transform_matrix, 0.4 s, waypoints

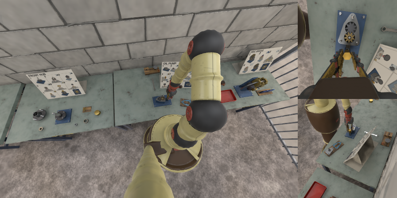R 411 -70 95, -1 -1 -100, 98 21 -1, 28. Base. Camera 35 182 1027, 37 -5 -93, -12 -99 0
matrix: -0.210 0.978 -0.005 0.411 0.978 0.210 -0.007 -0.070 -0.006 -0.007 -1.000 0.095; gripper: 0.028
base: 0.000 0.000 0.000

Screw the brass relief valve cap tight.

matrix: 0.634 0.774 0.000 0.411 0.774 -0.634 -0.002 -0.069 -0.001 0.001 -1.000 0.096; gripper: 0.019
